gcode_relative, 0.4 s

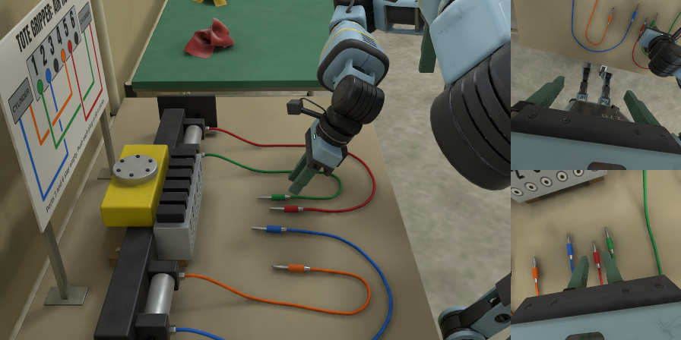R 483 -128 72, 50 -2 -87, -2 -100 1, 28. L 309 66 378, 0 0 -100, 0 -100 0, 110. Camera 537 752 713, 2 -82 -57, -100 -2 -2

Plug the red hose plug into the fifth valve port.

T1 G91 G1 X1.1 Y2.7 Z-32.2 A0.5 B-0.2 C0.0 S28.0
